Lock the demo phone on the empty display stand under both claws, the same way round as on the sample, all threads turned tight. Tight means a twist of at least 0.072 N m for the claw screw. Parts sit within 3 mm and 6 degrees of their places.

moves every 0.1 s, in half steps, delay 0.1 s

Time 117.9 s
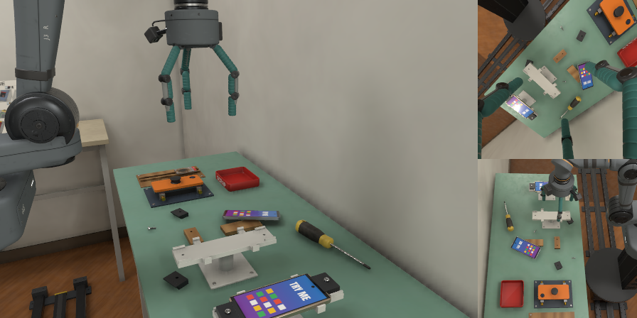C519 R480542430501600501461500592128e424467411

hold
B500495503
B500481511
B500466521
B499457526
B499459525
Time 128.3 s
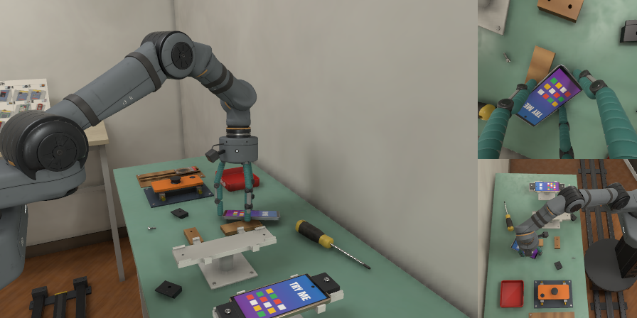C519 R500613461499599483400500508084e466513436

R499468492502496502500
R492450467504490501500
R486440440509484503500
R480442416511480504500
R475452401511476506500
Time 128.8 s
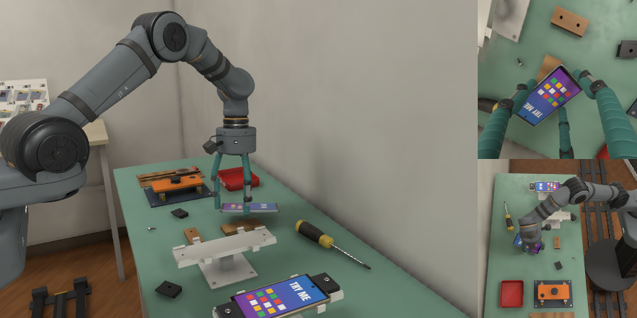C519 R498602452500599488400499498084e462497422

R474464393509476505500
R471470389509476505500
R471476387511476504500
R473482387511476502500
R474492393509478503500
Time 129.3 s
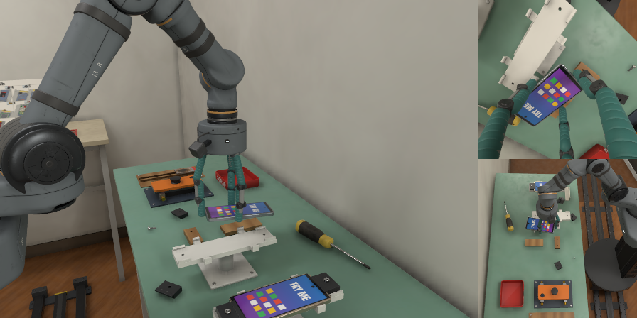C519 R491594422499600499403499475084e455481393

R476500407509480503500
R485508436506486501500
R492514465502492502500
R495512485500496500500
R499504496500498500500
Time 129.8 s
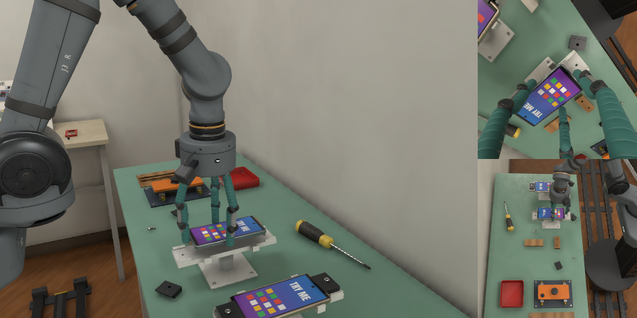C519 R486596404498600505408500461084e453479381

hold
hold
R500500500
hold
R500500500
R498508500
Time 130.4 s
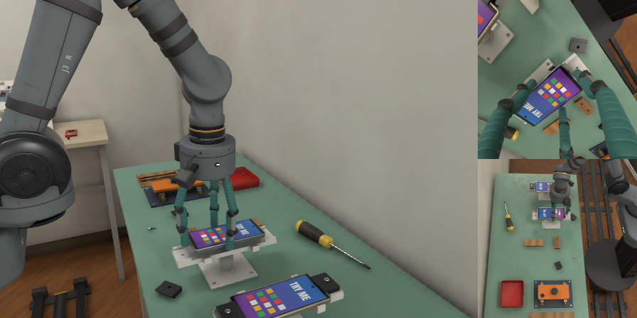C519 R486596403498600505408500461084e453479381

R498518502
R498520502500500498500
R498516500
R498510500
R500510502
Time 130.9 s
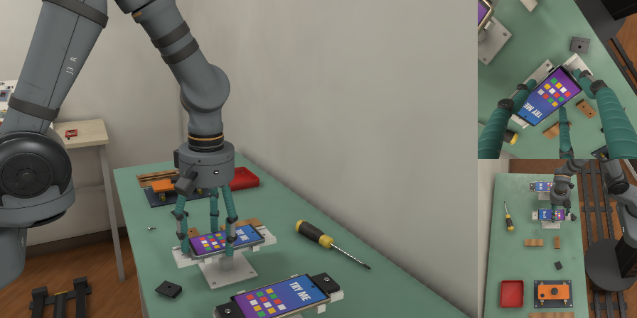C519 R486600403499600505408501461084e455480383

hold
hold
R500506502498500500510
hold
hold
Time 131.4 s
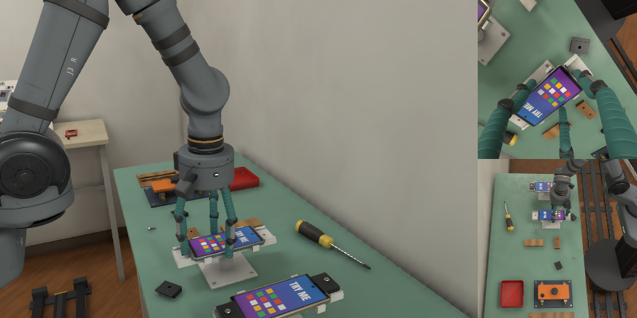C519 R486601404499600505408500461088e456481383

hold
hold
hold
hold
R500484500
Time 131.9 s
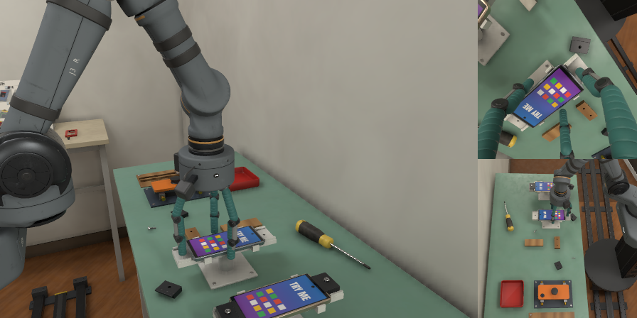C519 R486601404499600504408500461094e456481383

R495468497500496500466
R476462478496480501500
R452466455492462503500
R428488435489446506500
R417516427487438506500e468494465
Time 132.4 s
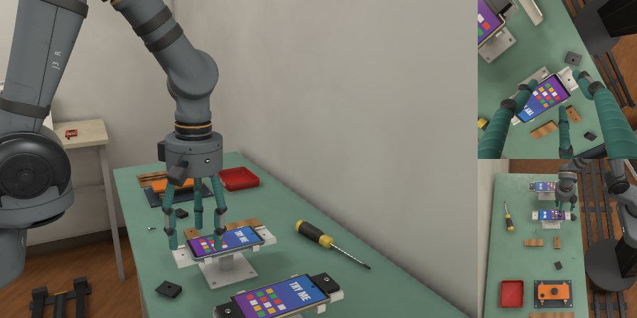C519 R476594395497600499421497439070e445476376

R433548440487440508500e504512485
R455568459490446510500e535528516
R479558483493464507500e537528526
R493534495497480505500e526520520
R498516498498492502500e512512508
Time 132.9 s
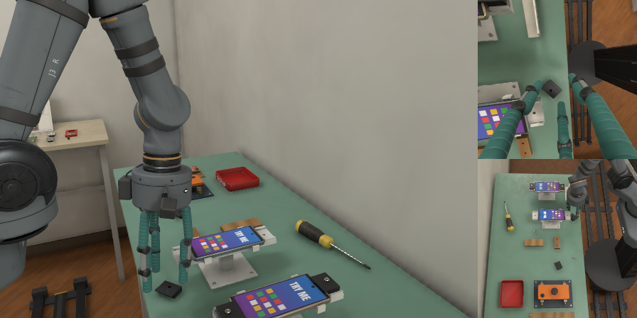C519 R465607386494599488453487413060e450481378

hold
R500500500500500500500
hold
hold
R500514502
R500526502e514520508
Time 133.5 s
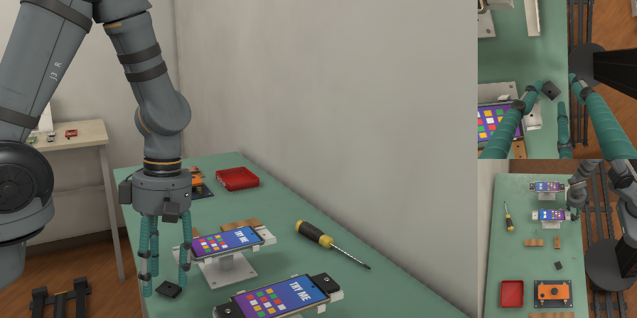C519 R465608386494599488454486412060e451482379

R500526500e511524502
R498520498500500500482
hold
hold
R502500502e494504491
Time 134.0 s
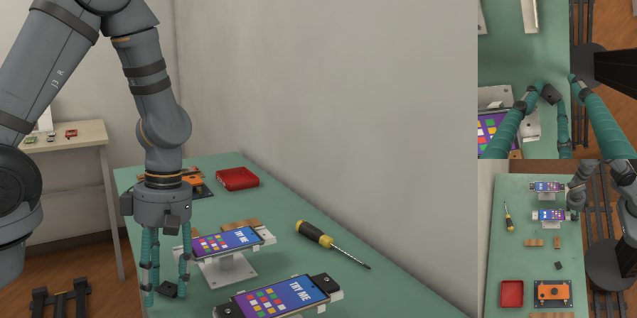C519 R465613386493599487454486412049e453486380

hold
R500500498
hold
R500500500500500500504
hold
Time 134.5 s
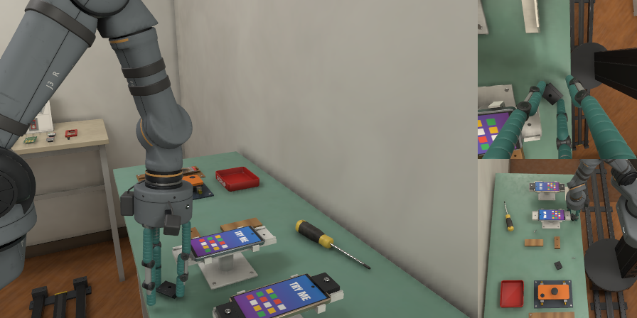C519 R465613386493599488454486412047e453486379

R500500500
hold
hold
hold
R497490494
R494476487
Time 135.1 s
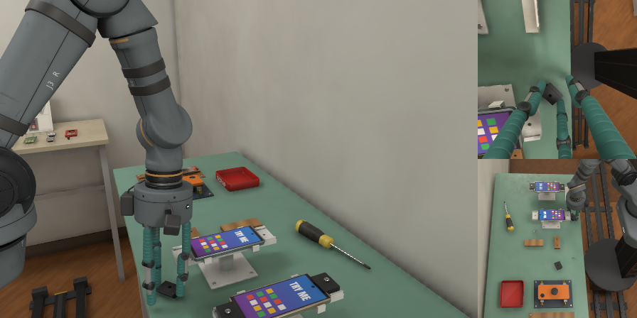C519 R465612386494599488454486412047e452486378

R493458471e465476451
R495442460e454470435
R514432475
R539432502500504502500
R565438534498514500500
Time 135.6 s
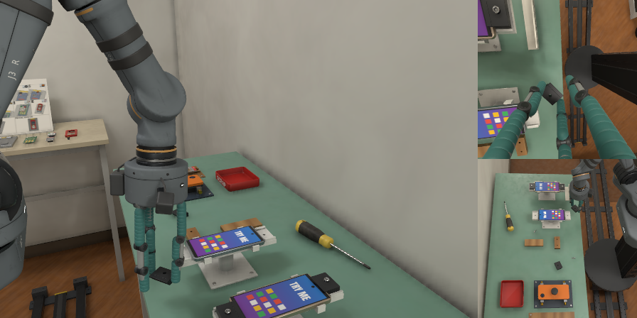C519 R467597380494599489453487413047e443479365

R582442555500526500500
R588450566500534498500
R591460572500540498500
R592470576502544498500
R590478578502544498500
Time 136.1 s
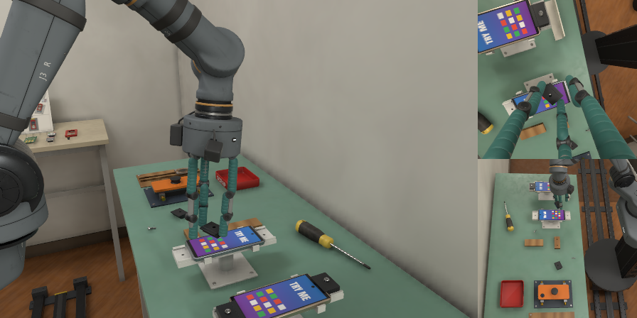C519 R491584397490599492428487432047e455483375

R588494574502540498500
R583512571500536498500
R564538554500530498500
R541556538502522498500
R521550519502514498500
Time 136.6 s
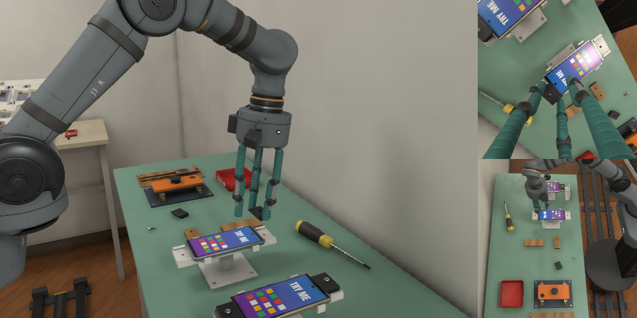C519 R509589413487599495411486457047e471495389

R509536507502510498500
R503522504
hold
hold
R500500500
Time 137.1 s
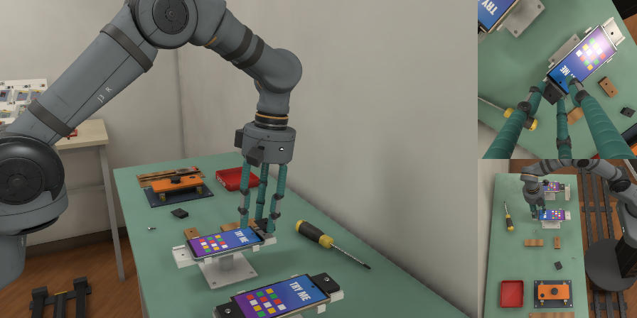C519 R510594414488599496409488461047e473497390

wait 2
R500508500
R500514498498500500500
R500516498
R500514500
R500510500
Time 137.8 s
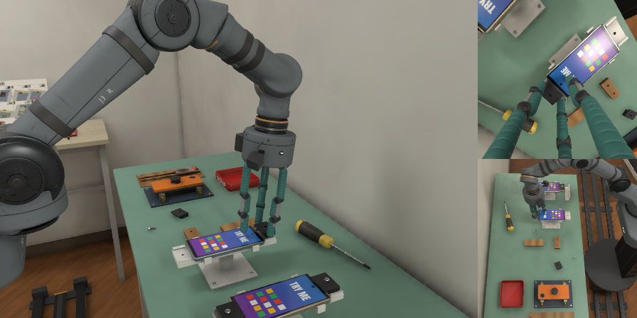C519 R510597414488599495409487461047e474498391

R500506500
R500504500
hold
hold
R500504500498500500510
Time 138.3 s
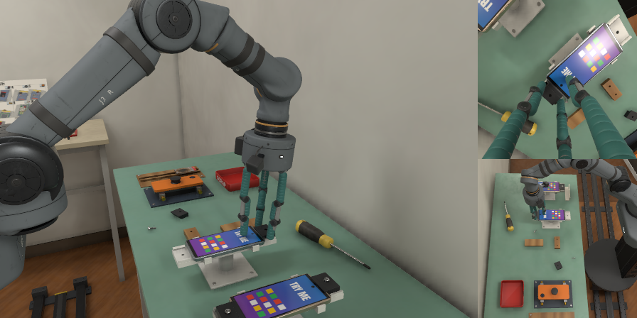C519 R510598414488599496409487461047e474499391

R500504500498500500509
hold
hold
hold
hold
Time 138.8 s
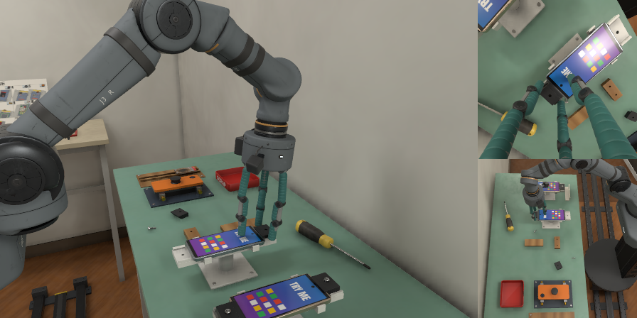C519 R510598414488599495409487461056e474499391

R500490500
R497478505500502500503
R482474523500508498500
R461480545499516496500e470486513
R441492569499522494500
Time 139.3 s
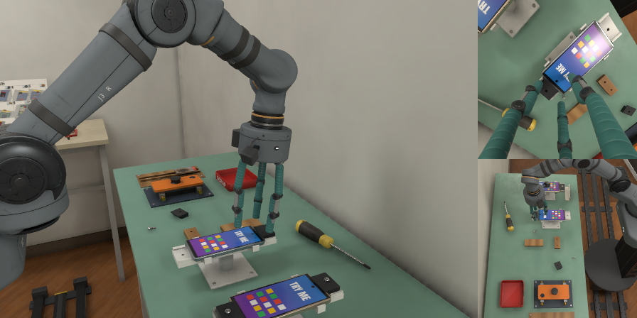C519 R506594419489599496406489467059e470496392

R429504583499528494500
R424512590499530494500
R422516592499530494500
R422520590501530494500
R420522591501532494500
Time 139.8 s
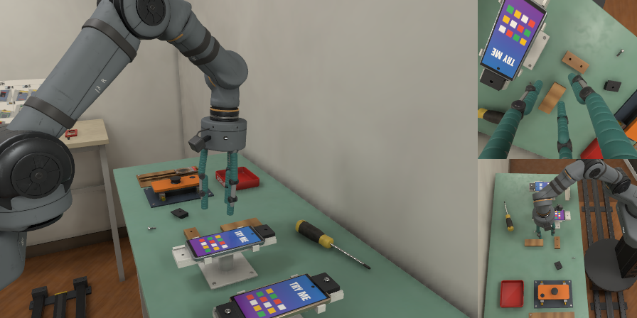C519 R485597443495600497400494494059e458494406

R424526590501532494500
R424530590503530493500
R431534581503528495500
R441532569503526495500
R461528547502518498500
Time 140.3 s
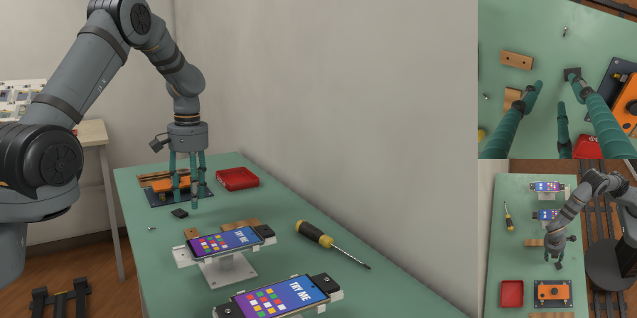C519 R466605466499600499402500521059e448498422

R478524526502510498500
R493514509
R498506500502502500500
R500500500
hold
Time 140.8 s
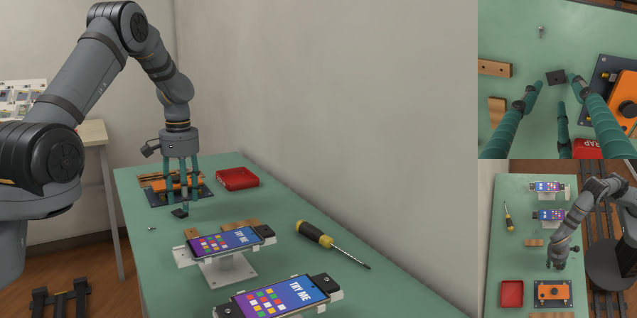C519 R463609470500600500404500527059e446500426

hold
hold
R502512500
R502522502500502502500
R500522502
R500518502500500500482e502516502
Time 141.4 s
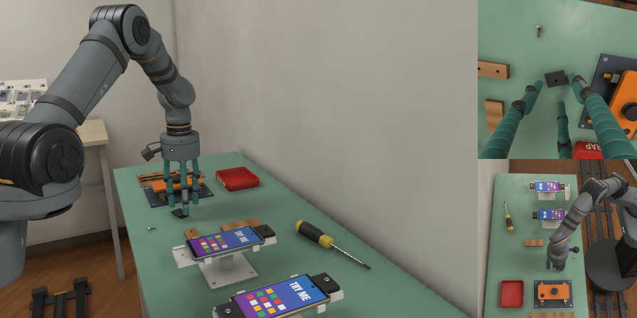C519 R463612470499600500404499527059e447502427

R500510500
hold
hold
hold
hold
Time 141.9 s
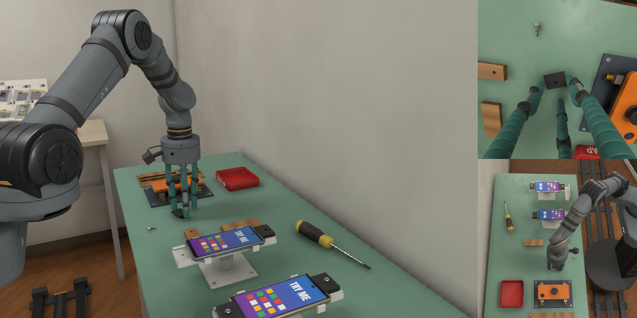C519 R463613470500600500404500527047e447503427

R500488498500506500492
R499474496500516500500
R501462484500538500500
R503458467500562500500
R504458451500580500500
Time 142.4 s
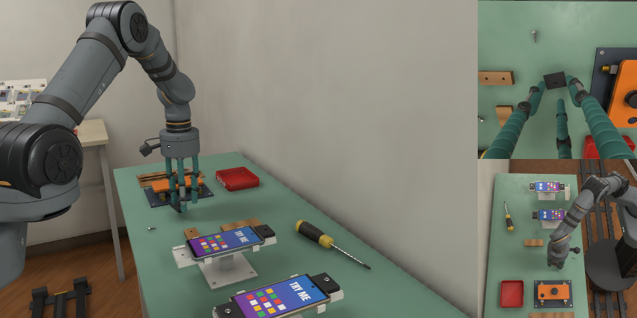C519 R463606466500600501415500553047e446498421

R504462440498588500500
R503466435498592500500
R505472432498592500500
R504474430498592498500
R504476430498592500500
